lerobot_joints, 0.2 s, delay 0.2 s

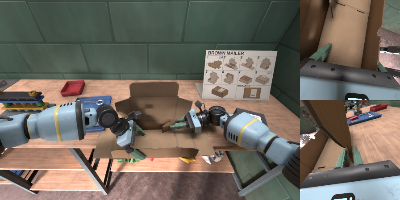R joints 77 34 -72 61 -33 63 -99, 565 -108 40, -3 96 -27, 100 4 1, 20. L joints 97 34 -97 97 100 -48 147, 470 35 23, -5 -58 -82, -100 -2 8, 109. Torso joints 453. Base. Head 0 40. Camera 169 0 528, 77 0 -64, 0 -100 0
{"right_j1.pos": 77.4, "right_j2.pos": 33.6, "right_j3.pos": -72.3, "right_j4.pos": 60.9, "right_j5.pos": -33.5, "right_j6.pos": 63.3, "right_j7.pos": -99.5, "right_grip.pos": 18, "left_j1.pos": 97.1, "left_j2.pos": 34.1, "left_j3.pos": -96.8, "left_j4.pos": 97.0, "left_j5.pos": 99.7, "left_j6.pos": -48.0, "left_j7.pos": 146.8, "left_grip.pos": 99, "t1.pos": 452.7, "forward.pos": 0.0, "left.pos": 0.0, "turn_left.pos": 0.0, "pan.pos": 0.1, "tilt.pos": 40.0}

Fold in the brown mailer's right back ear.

{"right_j1.pos": 79.7, "right_j2.pos": 43.2, "right_j3.pos": -75.0, "right_j4.pos": 71.2, "right_j5.pos": -38.4, "right_j6.pos": 62.5, "right_j7.pos": -94.1, "right_grip.pos": 23, "left_j1.pos": 96.3, "left_j2.pos": 33.6, "left_j3.pos": -96.6, "left_j4.pos": 95.3, "left_j5.pos": 101.4, "left_j6.pos": -48.9, "left_j7.pos": 145.6, "left_grip.pos": 100, "t1.pos": 452.3, "forward.pos": 0.0, "left.pos": -0.1, "turn_left.pos": 0.0, "pan.pos": 0.2, "tilt.pos": 40.0}
